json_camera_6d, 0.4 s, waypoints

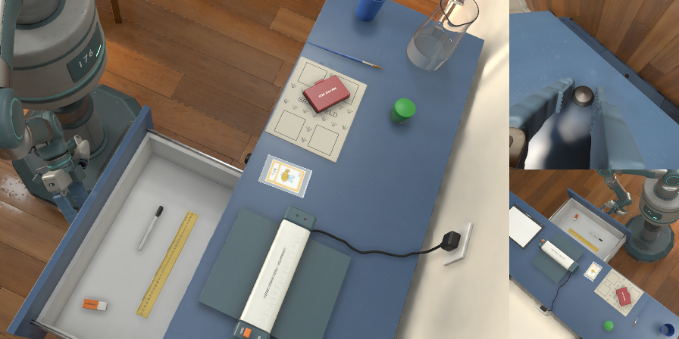R -444 118 1340, 30 87 39, 26 -47 85, 33. Camera 1996, 12 -37 -92
{"arm": {"position": [-0.444, 0.118, 1.340], "rotation": [-0.920, 0.151, 0.362, 0.256, -0.468, 0.846], "gripper": 0.033}}

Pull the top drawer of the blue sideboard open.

{"arm": {"position": [-0.459, 0.111, 1.341], "rotation": [-0.921, 0.140, 0.363, 0.260, -0.472, 0.842], "gripper": 0.018}}
